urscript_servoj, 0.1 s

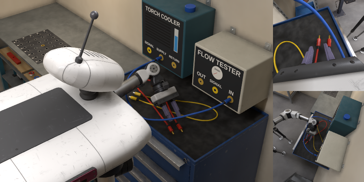R joints -81 76 75 92 57 97 77, 672 170 1001, -4 -73 -68, -100 5 0, 36. Torso joints 667. Base. Camera -299 -837 2143, 49 65 -58, 79 -62 -2
servoj([-1.4142, 1.3294, 1.3136, 1.6004, 0.9866, 1.6950, 1.3363])
rq_move(172)
set_torso([0.667])
set_base([0.000, 0.000, 0.0000])

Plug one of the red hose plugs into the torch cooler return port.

servoj([-1.4136, 1.3267, 1.3153, 1.6064, 0.9887, 1.6898, 1.3322])
set_base([0.000, 0.000, -0.0001])
